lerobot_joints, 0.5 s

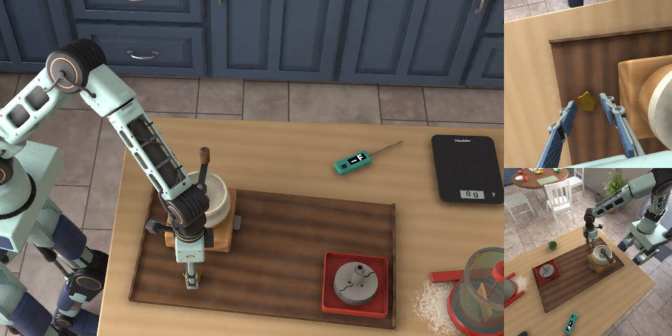R joints -25 37 -42 103 31 53 -49, 513 -50 969, -1 2 -100, -30 95 2, 55. Torso joints 393. Camera 828 -855 2551, -13 57 -81, 97 25 2
{"j1.pos": -25.4, "j2.pos": 36.9, "j3.pos": -42.3, "j4.pos": 103.2, "j5.pos": 31.5, "j6.pos": 53.0, "j7.pos": -48.8, "grip.pos": 40, "t1.pos": 393.4}

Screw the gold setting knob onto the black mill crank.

{"j1.pos": -25.2, "j2.pos": 37.9, "j3.pos": -41.5, "j4.pos": 103.9, "j5.pos": 32.1, "j6.pos": 51.0, "j7.pos": -49.2, "grip.pos": 24, "t1.pos": 393.5}
